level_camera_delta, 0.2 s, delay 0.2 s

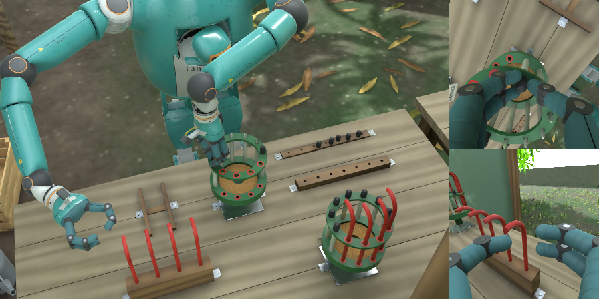R -321 1045 642, 79 10 -61, -61 0 -79, 26, tips 0 -22 130, 12 21 130, -12 21 130. L -70 1046 874, 5 100 -6, -65 8 76, 7, tips 0 12 145, 12 -11 147, -12 -12 146. Base. Camera 1273, -3 76 65, 100 4 0

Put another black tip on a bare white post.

R500500500500500500499t500500500i500500500m500500500 L500502500500500500514t500507500i500492500m500494500
